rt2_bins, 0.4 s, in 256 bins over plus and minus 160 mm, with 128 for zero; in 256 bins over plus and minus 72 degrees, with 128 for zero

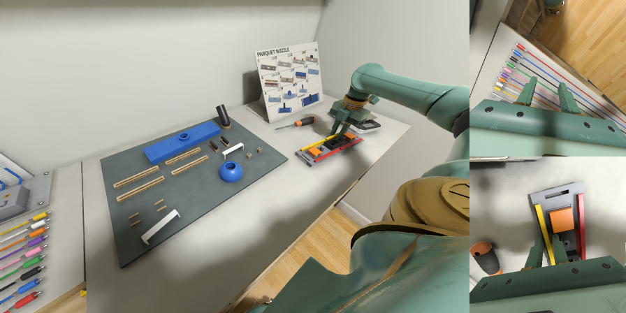R 380 -689 27, -1 -1 -100, -99 15 1, 20. L 459 354 159, 0 0 -100, -39 92 0, 43. Base. Head -37 44. Camera 213 -49 403, 57 -43 -70, -60 -80 0

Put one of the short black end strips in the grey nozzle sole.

0 128 128 137 128 128 128 209 128 128 128 128 128 128 155 128 128 128 128 128
